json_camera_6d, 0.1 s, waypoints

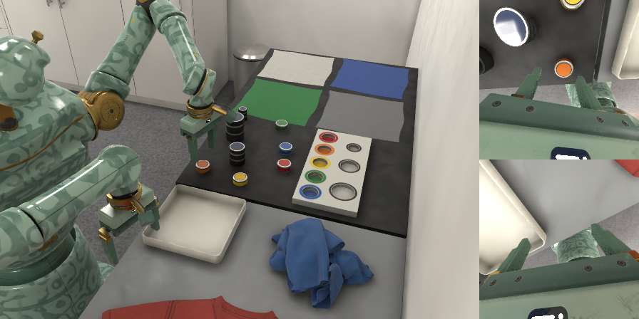R -227 176 965, 0 79 61, -60 49 -63, 110. L -98 -23 1201, 0 79 62, -60 49 -63, 62. Base. Camera 1553, 0 -79 -61
{"right": {"position": [-0.227, 0.176, 0.965], "rotation": [0.800, 0.364, -0.477, -0.600, 0.489, -0.633], "gripper": 0.110}, "left": {"position": [-0.098, -0.023, 1.201], "rotation": [0.801, 0.367, -0.473, -0.599, 0.495, -0.630], "gripper": 0.062}, "base": [0.000, 0.000, 0.000]}

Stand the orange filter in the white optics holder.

{"right": {"position": [-0.227, 0.176, 0.965], "rotation": [0.800, 0.363, -0.477, -0.600, 0.490, -0.633], "gripper": 0.110}, "left": {"position": [-0.101, 0.008, 1.214], "rotation": [0.800, 0.363, -0.477, -0.600, 0.490, -0.633], "gripper": 0.062}, "base": [0.000, 0.000, 0.000]}
